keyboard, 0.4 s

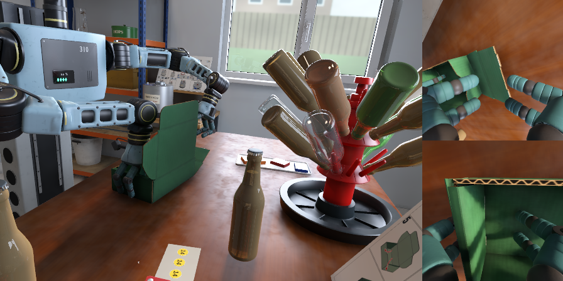R -184 372 714, -4 100 -9, 42 9 90, 63, tips 19 -40 124, 19 39 124, -19 40 124, -19 -40 124. L -43 290 1010, -34 89 -31, 66 46 60, 34, tips 19 25 109, 19 -25 109, -19 -25 109, -19 25 109. Base. Camera 1136, 2 29 96, 100 -7 0

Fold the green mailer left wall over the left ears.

R> z7 index 0 1 -1 L> f39
